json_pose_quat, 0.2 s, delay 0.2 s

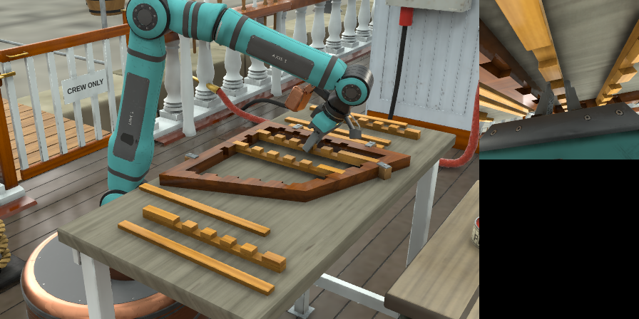R 612 11 26, -48 21 -85, -40 -91 0, 21. Camera 742 -1417 625, -20 89 -41, 98 22 -1
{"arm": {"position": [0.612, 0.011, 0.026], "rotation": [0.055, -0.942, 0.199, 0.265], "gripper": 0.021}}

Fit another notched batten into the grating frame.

{"arm": {"position": [0.611, 0.011, 0.032], "gripper": 0.033}}
